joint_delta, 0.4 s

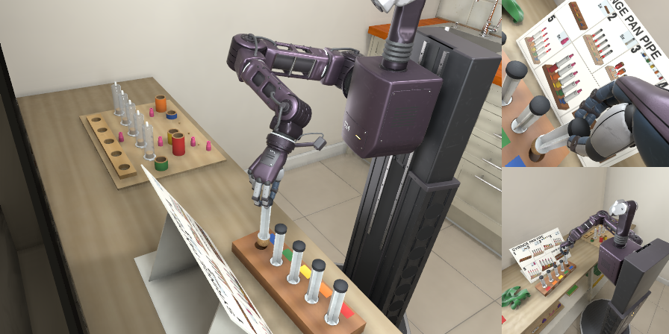R joints 101 7 -98 113 62 -67 76, 405 155 184, 0 0 -100, 78 63 0, 20, tips 13 22 104, 20 55 105, 5 56 105, -9 36 47, -19 36 43. Torso joints 636. Base. Camera 678 835 765, -26 -78 -56, -96 28 6

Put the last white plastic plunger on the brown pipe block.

R496500490508488491510485t501517495i499492497m500491496r500500500l500500500 B500500500
